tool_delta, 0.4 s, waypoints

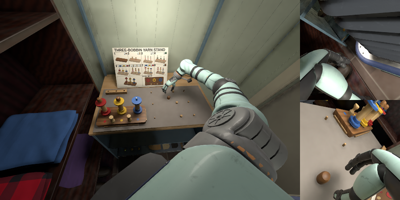R 155 545 538, -1 100 0, -94 -1 -35, 42, tips 13 12 104, 20 66 105, 6 67 105. L -212 970 -208, 4 96 -28, 13 -28 -95, 81, tips 13 10 103, 18 -89 104, 3 -90 105. Base. Head -36 48. Camera 1437, 3 77 63, 100 -3 0

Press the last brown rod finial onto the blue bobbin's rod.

R528499533500500500501t500500500i500500500m500500500 L500500500t500500500 B500500500
